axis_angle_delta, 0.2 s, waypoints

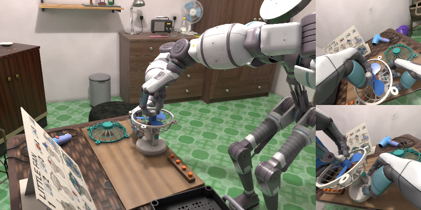R 801 -41 772, 5 84 -54, 100 -5 1, 27, tips 23 25 153, 22 91 155, 9 54 90. L 803 6 895, 0 1 -100, -100 -8 0, 17, tips 23 -39 153, 34 -75 154, 9 -77 154. Base. Camera 1246 836 1338, -45 -80 -40, -88 47 5

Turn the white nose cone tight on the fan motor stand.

right position: 0.0 0.2 -0.6; rotation: -0.35 0.92 0.17 0.7; gripper: 2.5; thumb: -0.1 0.1 0.1; index: 0.0 -0.2 0.0; middle: 0.0 0.0 -0.1
left position: 0.2 0.1 -0.1; rotation: -0.04 0.00 -1.00 22.3; gripper: 0.2; thumb: -0.1 -0.5 -0.1; index: 0.0 0.0 0.0; middle: 0.0 0.1 0.0
base: 0.0 0.0 0.0
